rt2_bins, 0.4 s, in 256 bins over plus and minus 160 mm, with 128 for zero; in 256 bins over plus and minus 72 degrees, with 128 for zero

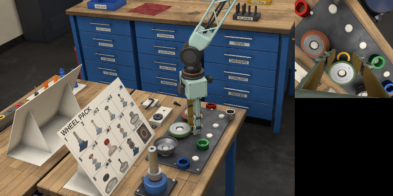R 771 135 30, 0 0 -100, -65 76 0, 64. Camera 239 1397 977, 44 -74 -50, -88 -46 -9

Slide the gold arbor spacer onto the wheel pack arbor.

0 128 128 126 128 128 128 162
